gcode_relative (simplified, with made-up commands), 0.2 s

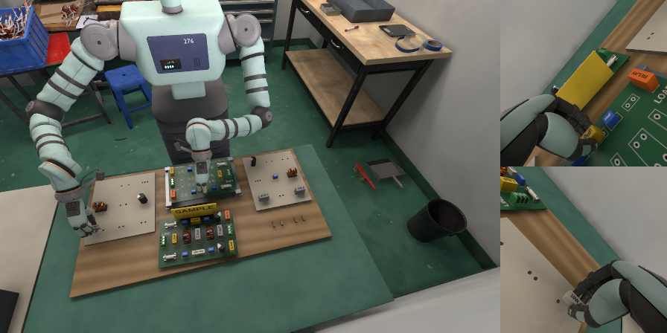R 526 -346 57, 0 0 -100, 100 0 0, 8, tips 13 29 104, 20 49 106, 5 49 105. L 456 1 57, 1 1 -100, -100 6 -1, 9, tips 12 -29 104, 20 -50 105, 6 -49 105. Base. Camera 897 32 757, -57 17 -80, 23 97 5

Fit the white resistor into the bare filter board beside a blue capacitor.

T1 G91 G1 X-0.1 Y-0.3 Z1.9 A0.0 B0.0 C0.0 S0.0
T2 G91 G1 X0.0 Y0.0 Z0.0 A0.0 B0.0 C0.0 S0.0
